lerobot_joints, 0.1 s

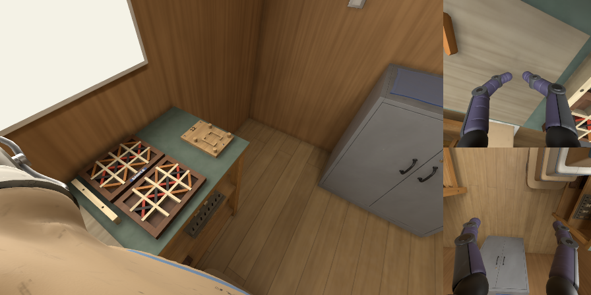R joints -15 133 18 136 -56 26 67, 263 -374 344, 0 0 -100, 0 100 0, 126, tips 0 -74 146, 0 74 147. L joints -9 99 -95 111 13 -11 -74, -30 545 58, -2 -1 -100, 94 33 -2, 17, tips 0 18 146, 0 -16 146. Torso joints 625. Base. Head 31 49. Camera 80 42 692, 56 34 -75, 52 -85 0
{"right_j1.pos": -15.5, "right_j2.pos": 133.1, "right_j3.pos": 18.1, "right_j4.pos": 135.9, "right_j5.pos": -56.3, "right_j6.pos": 25.6, "right_j7.pos": 66.9, "right_grip.pos": 100, "right_thumb_x.pos": 0.0, "right_thumb_y.pos": -74.4, "right_thumb_z.pos": 146.1, "right_index_x.pos": 0.0, "right_index_y.pos": 73.6, "right_index_z.pos": 146.7, "left_j1.pos": -8.7, "left_j2.pos": 99.0, "left_j3.pos": -95.2, "left_j4.pos": 110.7, "left_j5.pos": 13.4, "left_j6.pos": -11.0, "left_j7.pos": -74.0, "left_grip.pos": 14, "left_thumb_x.pos": 0.0, "left_thumb_y.pos": 17.5, "left_thumb_z.pos": 146.0, "left_index_x.pos": 0.0, "left_index_y.pos": -16.4, "left_index_z.pos": 146.1, "t1.pos": 625.5, "forward.pos": 0.0, "left.pos": 0.0, "turn_left.pos": 0.0, "pan.pos": 31.4, "tilt.pos": 48.8}

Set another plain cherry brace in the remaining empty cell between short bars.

{"right_j1.pos": -15.5, "right_j2.pos": 133.2, "right_j3.pos": 18.2, "right_j4.pos": 135.9, "right_j5.pos": -56.3, "right_j6.pos": 25.5, "right_j7.pos": 66.9, "right_grip.pos": 100, "right_thumb_x.pos": 0.0, "right_thumb_y.pos": -74.4, "right_thumb_z.pos": 146.1, "right_index_x.pos": 0.0, "right_index_y.pos": 73.6, "right_index_z.pos": 146.8, "left_j1.pos": -14.6, "left_j2.pos": 95.0, "left_j3.pos": -104.0, "left_j4.pos": 105.1, "left_j5.pos": 28.5, "left_j6.pos": -8.5, "left_j7.pos": -80.9, "left_grip.pos": 14, "left_thumb_x.pos": 0.0, "left_thumb_y.pos": 17.0, "left_thumb_z.pos": 146.1, "left_index_x.pos": 0.0, "left_index_y.pos": -16.0, "left_index_z.pos": 146.0, "t1.pos": 625.5, "forward.pos": 0.2, "left.pos": 0.0, "turn_left.pos": 0.0, "pan.pos": 31.4, "tilt.pos": 48.8}
